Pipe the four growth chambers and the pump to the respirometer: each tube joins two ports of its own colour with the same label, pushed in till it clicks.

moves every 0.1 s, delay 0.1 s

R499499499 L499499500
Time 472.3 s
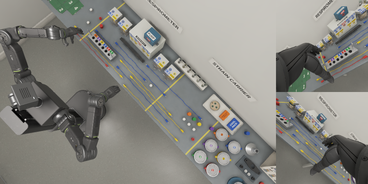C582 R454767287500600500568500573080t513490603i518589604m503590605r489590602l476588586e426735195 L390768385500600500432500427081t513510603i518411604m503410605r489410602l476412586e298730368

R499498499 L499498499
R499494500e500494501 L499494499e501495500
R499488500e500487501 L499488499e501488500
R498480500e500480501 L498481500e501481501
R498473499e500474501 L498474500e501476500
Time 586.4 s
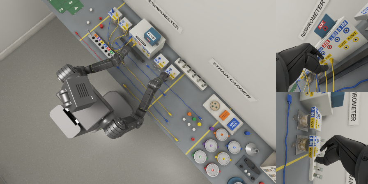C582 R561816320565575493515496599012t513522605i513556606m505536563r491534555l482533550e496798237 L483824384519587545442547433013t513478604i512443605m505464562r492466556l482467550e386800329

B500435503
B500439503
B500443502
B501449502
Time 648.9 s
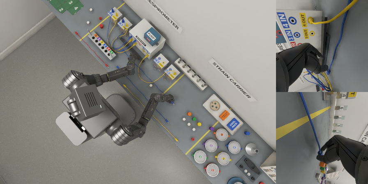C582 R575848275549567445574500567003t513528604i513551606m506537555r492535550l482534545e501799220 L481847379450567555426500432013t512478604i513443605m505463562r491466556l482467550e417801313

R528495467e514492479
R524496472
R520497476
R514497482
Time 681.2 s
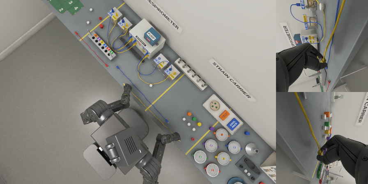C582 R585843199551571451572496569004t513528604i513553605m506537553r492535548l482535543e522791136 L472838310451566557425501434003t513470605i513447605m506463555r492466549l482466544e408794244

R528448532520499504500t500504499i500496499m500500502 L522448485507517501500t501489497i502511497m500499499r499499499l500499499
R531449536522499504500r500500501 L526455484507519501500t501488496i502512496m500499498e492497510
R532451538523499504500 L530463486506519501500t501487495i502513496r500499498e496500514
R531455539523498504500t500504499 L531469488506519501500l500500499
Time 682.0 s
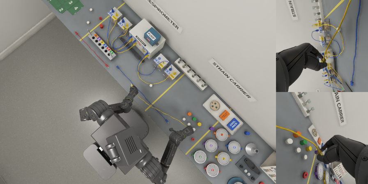C582 R602817221544589486572475564003t513529604i513553605m506537556r492535550l482534545e537792142 L489814303474557578407506464002t513469604i513447606m506462553r492464547l482465543e405793249

Lt500494498i501506498m500501501r500501501l500500501
R500498501501500500500 L500499500500501500500m500501502r500501502l501501502
R499499500
Lm500500502
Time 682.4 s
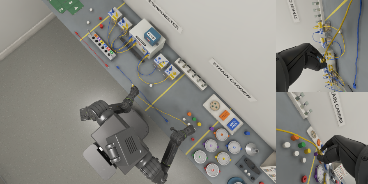C582 R602816221544589487572474564003t513529604i513553605m506537556r492535550l482534545e537792143 L490813303475557578406506466003t512470605i513447605m506463554r492465548l482466544e405793250

hold
hold
hold
hold
B500501500
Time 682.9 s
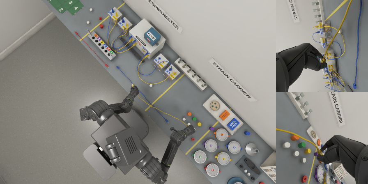C582 R602816221544589487572474564003t513529604i513553605m506537556r492535550l482534545e537792143 L490813303475557578406506466003t512470604i513447605m506463556r492465549l482466545e405793250

B500507500
B500516500
B500527500
B500536500
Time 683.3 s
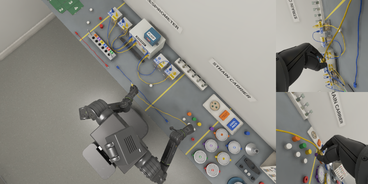C582 R600816224543589488572474564003t513529604i513553605m506537556r492535550l482534545e535792145 L488813306475557578406505466003t512470604i513447605m506463556r492465549l482466545e403793252

B500545500
B500553500
B501559500
B501563500
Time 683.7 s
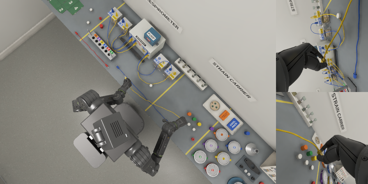C582 R586816239544589487572474564003t513529604i513553605m506537556r492535550l482534545e523792158 L473813321475557578406505466003t512470604i513447605m506463556r492465549l482466545e391793265

B500566500
B500568500
B500569500
B501567500
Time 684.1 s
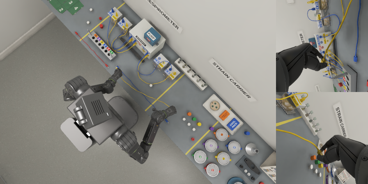C582 R566816259544589487572474564003t513529604i513553605m506537556r492535550l482534545e504792178 L454813341475557578406505466003t512470604i513447605m506463556r492465549l482466545e372793285

B501563500
B500558500
B500552500
B500545500
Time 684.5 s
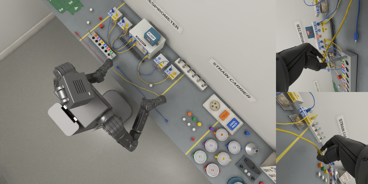C582 R548816279544589487572474564003t513529604i513553605m506537556r492535550l482534545e485792198 L436814361475557578406506466003t512470604i513447605m506463556r492465549l482466545e354793305

B500536500
B500526500
B500516500
hold
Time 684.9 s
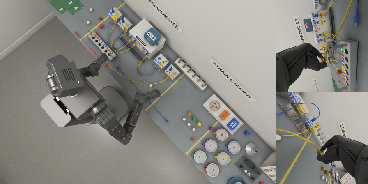C582 R538815289544589487572474564003t513529604i513553605m506537556r492535550l482534545e475792210 L426814371475557578406506466003t512470604i513447605m506463556r492465549l482466545e343793317

hold
B500500500
hold
hold
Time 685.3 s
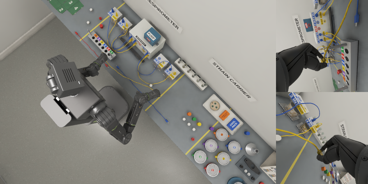C582 R539816289543589488572474564003t513529604i513553605m506537556r492535550l482534545e473792211 L426813371475557578406505466003t512470604i513447605m506463556r492465549l482466545e342793318

hold
hold
hold
hold
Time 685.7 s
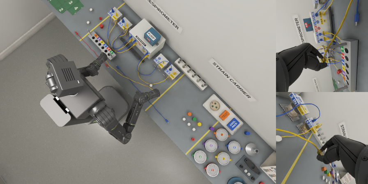C582 R538816290544589487572474564003t513529604i513553605m506537556r492535550l482534545e473792211 L426813372475557578406506466003t512470604i513447605m506463556r492465549l482466545e342793318

R500498500
R502490504502500501500 L503498500500501500500
R506479509504500501500 L508496500500503500500
R514468520510501503500 L519493501500507501500
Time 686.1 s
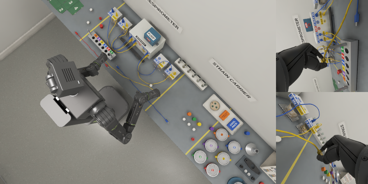C582 R539814290543589488572473564003t513529604i513553605m506537556r492535550l482534545e474792211 L426813371475557578406505466003t512470604i513447605m506463556r492465549l482466545e342793318

R522460531516502505500 L530490502500511502500
R527457541521503507500 L541488503499515502500
R530456547523503507500 L547487504499517502500
R530457550524504507500 L551485505498518502500t499493498i501508498r500500501
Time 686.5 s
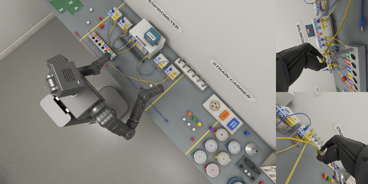C582 R545803300538592502575468557003t512529604i513553605m506537556r492535550l482534545e480793219 L436810372483557580403503477003t512470604i513447605m506463556r492465549l482466545e347796322

R528459552524505507500t500506499i501495499 L554484506498519503500t499491498i501509498m500500499r499500500
R526459554524506506500t500507498i501494498 L557482508498520503500t500490497i502510497r500500499l500499499
R523460556524508506500t500508498i501493498m500500499r500500499l500501499 L559481510498521503500t501489496i502511497m500500498r500499498
R518460558523510505500t501509497i501491498m500500498r500501498 L562480513497521503500t501488495i502512496
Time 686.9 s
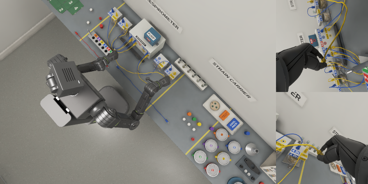C582 R554790317532592523581461544002t512530604i513552605m506537556r492535550l482534545e488795236 L454806374497558581400500496002t512470605i513447605m506463555r492465549l482465544e359800332

R514461559522512505500t502510496i502491497l500501498e508493567 L564481515496522503500t501487495i501513496m500499498l500500499
R509463559521513505500i502490497m500501498e509488563 L565483517495522503500i502513496
R505467558520515506500t502511496i502489496r500500499e513483553 L564486517495523504500
R500474555519516507500i501489497e514481545 L561492516495523504500
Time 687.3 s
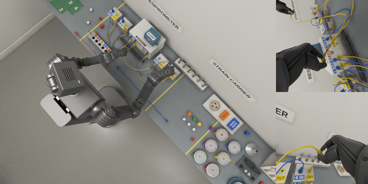C582 R559779336530586540588459523002t512530603i514552605m506538553r492536548l481535543e491793256 L474801379512561578402496519002t512469604i513447605m506462553r492464548l482465543e376800347

R498482550518517508500e512481539 L556501514495523504500
R496494544518517509500e502486536 L547513511496522504500
R495506538517516510500 L537526507496521504500
R494519531517515512500 L526539502497520504500
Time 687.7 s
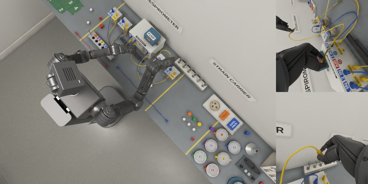C582 R559774352531580551594465499002t512530603i513552605m506538553r492536547l481535543e494787270 L492802383527566570410492542002t512469604i514447605m506462553r492464548l482465543e389794359

R493531525517513513500 L517551498498519504500
R494543519518512514500t502508498i501493498e487504508 L509561495498518503500t502488496r500500499
R495553514518510514500t501504499i500496499m500499501l501500501e498504494 L504568493499517503500
R496562509516509514500t501505499m500499502r500499501e507503484 L502569494499516503500
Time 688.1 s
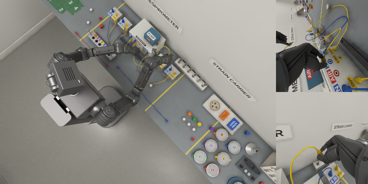C582 R557784360528574561596480481002t512530604i513552605m506538553r492536547l481535543e489787277 L498818382537569562420489559002t512469604i514447605m506462553r492464547l482465543e392791363

R497568505515507513500t501506498i501495498r500499502l501499501e511502481 L502566495500514503500
R498570502512506511500t501508498i501493498r500500501e514500481 L505555500500511502500
R499567500509504509500t501509498i501492498e515497484 L507542505500508501500
R499555499506503506500t501510497i501491497m500501499r500501499l500501499e511497490 L508526508
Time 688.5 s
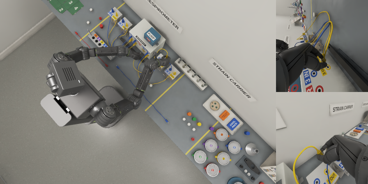C582 R556804363524567570596496471002t512530604i513552605m506537554r492535549l482534544e491788272 L500838381544570556430487571002t512469604i514447605m506462553r492464547l482465543e393790364

R499540497t502511496i502489496 L508514508
R497524494i502487496 L505505506
R496513491t501509497i502489497m500500499r499500499 Lt502491497i501509497
R495506490t501505499i501493499 Lt501494499i500506499m500500501r500500501
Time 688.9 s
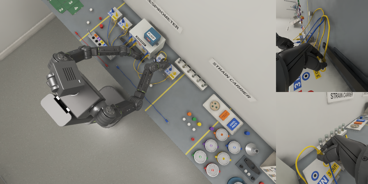C582 R556817363523565572595501469002t513530604i513552605m506538553r492536548l482535543e493788269 L503843384546570555432487573002t512469604i514447605m506462553r492464547l482465543e397789366

R495503491t501504499i501495499m500499501r500500501l500499501 Lm500501502r500500502l500500501
Ri501494498m499499502r500499502 Lr500501502l500500502
Rt501506498l500499502 Lm499501502
Rm500500502
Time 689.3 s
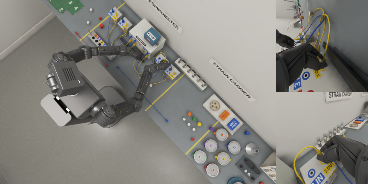C582 R555818360522565572595501469002t513529604i513551605m505537554r491535549l482534544e492790266 L503843384546570555432487573003t513470605i513447606m506463554r492465549l482465544e398788366

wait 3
R499499498
L499499498
R498499498
hold
hold
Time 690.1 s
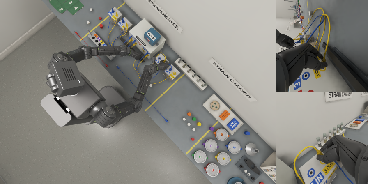C582 R555818360522566572595501469002t513529604i513551605m506537556r491535549l482534545e492790266 L503843384546570555432487572002t513470605i513447606m505463555r492465549l482465545e398788366

hold
hold
R501501502501500503500 L502499502500502501500
R501503505501500505500 L504499504500504501500
R501505505 L505499506
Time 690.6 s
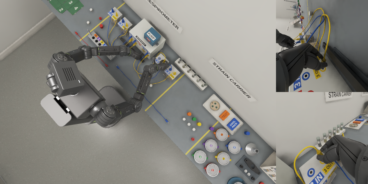C582 R555818360522566572595502469002t513529604i513551605m506537556r491535549l482534545e492790266 L503843384546570555433487573002t513470605i513447606m505463555r492465549l482465545e398788366

R500507503 L505499506
R500508501 L504499505
R500507500 L504499504
R499506499
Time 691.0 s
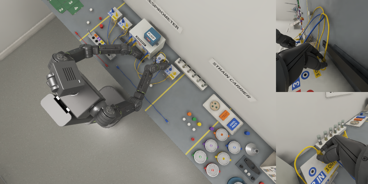C582 R555821362519566573595506469002t513529604i513551605m506537556r491535549l482534545e492789268 L505843386547571553435487575002t513470605i513447606m505463555r492465549l482465545e401786368

R499504499 Lt499494498i501507498m500500501r500500501l501501501
R499502497
R499500496 Lt498493497i501508497
R498499494 Lt498491497i501509497m500499499r500500499l500500499
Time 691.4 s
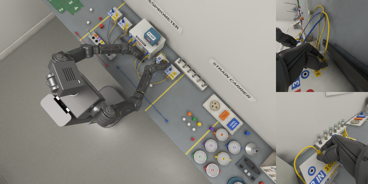C582 R555822361520566573595506469002t513529604i513551605m506537556r491535549l482534545e492789268 L505843386547571553435487575002t513470605i513447606m505464556r492465550l482466545e402786368

R498499494t500507498i500493498 Lt499490496i501510497
R497499493t500508498i501492498 Lt500488496i502511497m500499498r499499498l500499498
R497500494t500507498i501493498m500500499r500500499l501501499 Lt500487496
R498500495t500508498i501492498 Li502513496m500500498r500499498
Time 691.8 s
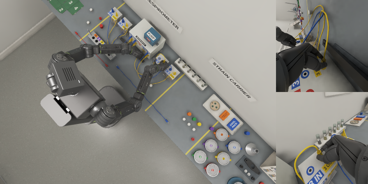C582 R555822360520566573595506469002t513529604i513551605m506537556r491535549l482534545e492790266 L506843386547571553435487575002t513470604i513448605m505463555r492465549l482466544e402786368

Rt500510497i501491497m500501498r500501499
R499501498t500511497i501489497r500501499l500500499 Ll500500499
Rt501512496i502488496r500501499
Rm500500499
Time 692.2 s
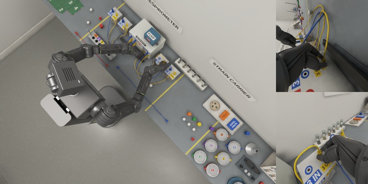C582 R554822359520566573595506469002t513529604i513551605m506538554r491536548l482535544e492791265 L505843386547571553435487575002t513469605i513448605m505462553r492464547l482465543e402786368

R499500500r500500499
hold
hold
R499502500499500500500t501519492i503481492 L502499501t500480492i503520492m500500501l500500501
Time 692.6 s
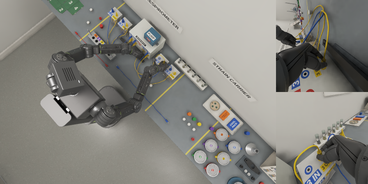C582 R554822359520566573595506469002t514530604i514551605m506538553r491536547l482535543e492791265 L506843386547571553435487575002t513469605i513448605m505463553r492464547l482465543e402786368

R499504499498500500500t503528487i505473486 L503500503501501499500t502472486i506528486
R499506499t503528486i504472485 L505499505
R500508499498499500500 L506499506t502471486i506528486m500500499
R500510499499496500500 L507499506498501497500t501472486l500500499
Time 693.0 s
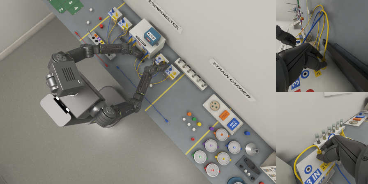C582 R554823359520567572595505469001t514530604i514550605m506538553r492536547l482535543e491790266 L506843387547570553435487575000t514468604i513448605m505463554r492464547l481465543e403785368

R501511499499492500500 L506499507494500495500
R501509499499486500500 L504500507490500491500
R501508499499483500500 L504499507488499488500
R502508499499486501500 L504499507490499490500
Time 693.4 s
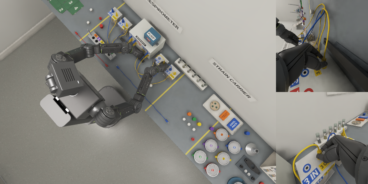C582 R554824358515567573597504476001t515531604i514551605m506538553r492536547l482535543e493790264 L507843387551571549436493576000t515468604i513448605m505463552r492464547l481465543e404784368

R501507500499491501500 L504499506494499493500
R500504500 L502499503
R500501501i505473486 L499500501t497478490i504522490
R500499501t499520491i504480491m500500502r500500501l500500501 L498500499t498492498i501508498
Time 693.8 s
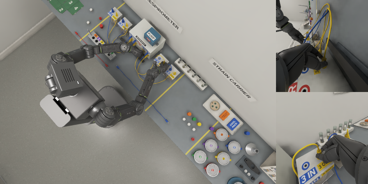C582 R555824358507567574599504488001t517531604i513550605m506538553r492536547l482535543e496789261 L507843388556570543435505576000t516468604i513448605m505463552r492464547l481465543e404786367

R499498501t497504498i501494498m500500504r500497503l501498502e504497498 L498500499t500501500i499500500
Rt496493500i500505500m499499507r500498507l500499504 L498500499t500501500i499499500
R498498500t496492500i499507500m499499505l500499503 Lt500501500i500498500
Rt496492500i499507500r500500504 Lt500502500i500498500
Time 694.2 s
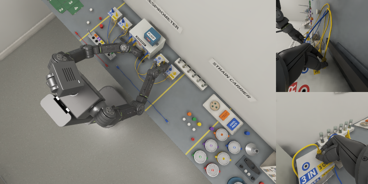C582 R555824359506568573599504488004t515528604i513551605m506537557r492534551l482533545e497788261 L507843388557570543435506576003t516470605i513446606m505463552r492464547l481465543e402786367

Rt499496500i500503500m500500502l500500501 Lt500507499i500495499m500500502r500501501l500500501
Rt500499500r500500501l500500501 Lt498508499
Rm500500502r500500501l501500501 Lt498505500i500498500m500501507r500502505l500501503
R500499499l501500501 L498499498t498502500i500501500r500501504l501502505
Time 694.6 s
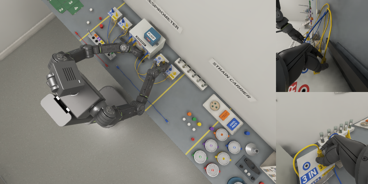C582 R554824359506568573599505488013t512521604i513557605m505537561r492534555l482533548e497788260 L507843388557570543435506576011t515476604i513442605m505463554r492465548l481465543e402786367

R500495499498499499500l500500501 L497499495500499499500m500500506
R501491500496498498500m500500501l500500502 L494499492499497497500t499500500i500502500m500500502r500500502l501500503
R501487500494497497500 L492499489499496496500m500500502l501500501
R501486500494496497500 L492499488498496496500m500500502r500500502l500500501
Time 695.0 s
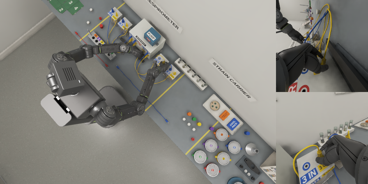C582 R555823359506569572599504489012t512521604i513557605m505536562r492534555l482533549e498788260 L506843387557569544434506575012t513478604i513443605m505464561r492466552l482467548e400787367

R500489500495497497500 L494499490l500500501
L496499494r500500502l500500501
hold
Rt500502500 L499499499500500499500t500498500i500502500l500500501
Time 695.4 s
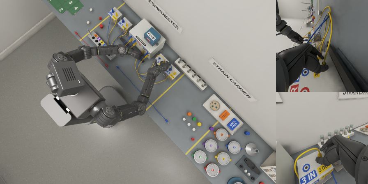C582 R555820359505573569600500492012t512521604i513557605m505536562r492534555l482533550e500786260 L504843384558568545432510573012t513478604i513443605m505464562r492466554l482467549e397789366

Rt500504500i499497500 Lt500495500i500504500r500500501
Li500504500
Rt500504500i500497500 Lt500496500i500505500
Ri500496500 Lt499496500i500505500
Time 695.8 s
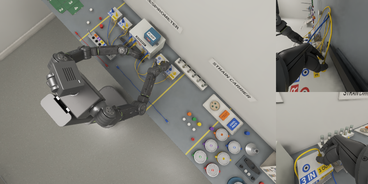C582 R555820359506573568600500492008t512525604i512556605m505536562r492534555l482533550e500786260 L504843384558568545432510573007t513474604i513446605m505464562r492466555l482467550e397789366

Rt500503500 Lt500496500i501505500
Rt500503500i500496500 Lt500496500i501505500
Rt500503500i500496500 Lt500495500i501505500
Rt500503500i500496500 Lt500501500i500505500
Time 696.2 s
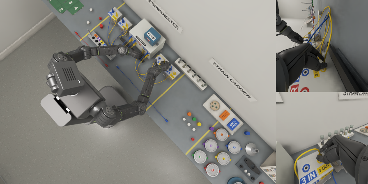C582 R555820359506573568600500492003t513528604i513552605m505536562r492534555l482533550e500786260 L504843384558568545432510573000t513470605i514452606m505464562r492466555l482467550e397789366

Rt500504500i501496500 Lt500497499i500503499
Rt500499500i501496500 Lt501492497i501507497m500500498r500500498l501500498
Lt501489496i502508496m500500497
Rt500505499i500495499m500500499r500500499l500500499 Lt501487496i502510496r500500497l501500498
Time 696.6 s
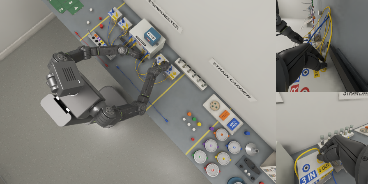C582 R555820359506573568600500492000t513530605i514548606m505536562r492534555l482533550e500786261 L504843384558568545432510573000t513470605i514455606m505464562r492466555l482467550e397789366

Ri500496498m500500498r500500498l500500498 Lm500500497l500500498
Rm500500497r500500497 Lr500500498l500500498
R499501499t500506498m500500497l501500498 L500498501m500500497r500500498l500500498
R499503500r500501498 L502497502
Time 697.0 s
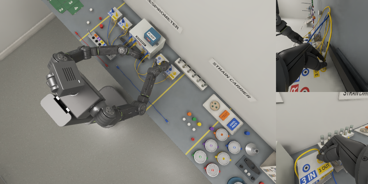C582 R555820359506573568600500492000t513530605i514546605m505537561r492534554l482533548e500786260 L504843384558568545432510573000t513469604i514454606m505464558r492466552l482467547e397789366

R499507499m500500498l500501498 L505496505t501489497m500500497r500500498l500499498
R500510499 L507496507
R500510499t500506498i501494498m500500498r500501499 L507497507m500500498r500500498l500499498
Rt499507498i501493498r500501498l500500499
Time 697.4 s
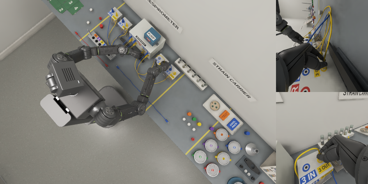C582 R555820359506573569600499492000t514531604i514547605m505537558r492534552l482534546e499786261 L505843384558568544432510573000t514468605i514454606m505464555r492466550l482466545e398788366

Rt499508498i501492498m500500498l500500498
Rt499509497m500500498r500500498 Lm500499499r499499499l500499499
Rt499510497i501491497m500500498r500500498l500501498
Rm500500498
